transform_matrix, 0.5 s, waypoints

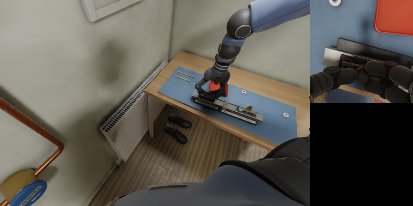R 529 -420 71, 0 0 -100, -51 -86 0, 10, tips 0 -18 158, 15 15 160, -15 13 160. Base. Camera 140 -14 607, 60 -17 -78, -26 -96 1
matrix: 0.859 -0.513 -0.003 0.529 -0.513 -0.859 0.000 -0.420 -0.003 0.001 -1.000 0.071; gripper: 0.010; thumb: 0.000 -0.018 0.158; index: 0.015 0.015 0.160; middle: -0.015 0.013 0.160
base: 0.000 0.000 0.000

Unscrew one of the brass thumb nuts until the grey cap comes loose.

matrix: 0.913 0.407 -0.004 0.527 0.407 -0.913 0.002 -0.420 -0.003 -0.004 -1.000 0.071; gripper: 0.000; thumb: 0.000 -0.009 0.153; index: 0.015 0.005 0.155; middle: -0.015 0.006 0.156
